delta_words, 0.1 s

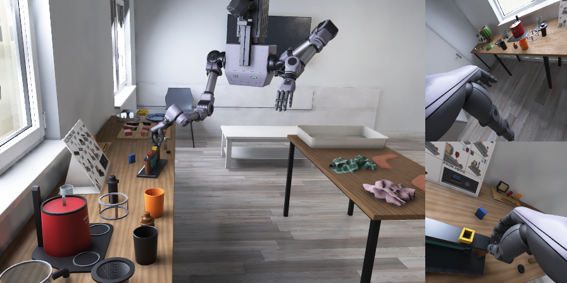R -301 624 2061, 0 100 0, -92 0 39, 16, tips 17 32 123, 22 63 125, 5 64 125, -12 43 56, -28 40 51. L 350 336 1809, 0 100 0, 41 0 91, 96, tips 15 12 123, 26 -105 124, 5 -106 125, -16 -106 122, -40 -102 103. Base. Camera 743, 1 28 96, 100 -3 0

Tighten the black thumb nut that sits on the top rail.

R away 2 cw 7 close 15t506535482i499483494m500479490r500500500l500499501 L right 0 B500500500
